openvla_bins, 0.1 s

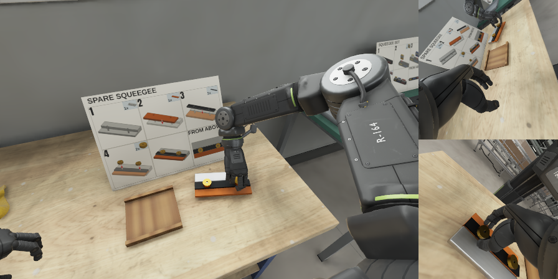R 90 129 600, -2 74 68, 19 67 -72, 34, tips 13 16 105, 20 63 106, 5 63 105, -8 34 56, -18 33 50. L -353 236 351, 0 73 68, -57 56 -60, 34, tips 12 -16 104, 20 -62 105, 5 -62 105, -8 -34 56, -18 -33 50. Base. Head -20 43. Camera 1423, 0 -73 -68

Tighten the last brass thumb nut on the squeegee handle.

128 128 128 128 128 128 108 128 128 128 128 128 128 128 128 128 128 128 128 128 128 128 128 128 128 128 128 128 106 128 128 128 128 128 128 128 128 128 128 128 128 128 128 128 128 128 128 128 128
